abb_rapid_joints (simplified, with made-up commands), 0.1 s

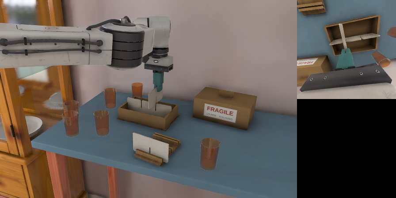R joints 45 84 -87 72 84 -91 27, 957 -182 125, 0 0 -100, 2 100 0, 2. Torso joints 410. Base. Camera 136 -533 461, 83 40 -39, 43 -90 0
MoveAbsJ [45.2,84.2,-87.5,71.5,83.8,-90.6,27.4], v10, fine, tool0;
g_MoveTo 1.5;
Set_torso [409.6];
Set_base [0.0,0.0,0.0];

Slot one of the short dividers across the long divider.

MoveAbsJ [45.0,83.0,-89.3,70.8,83.3,-88.3,27.2], v150, fine, tool0;
g_MoveTo 0.0;
Set_torso [407.8];
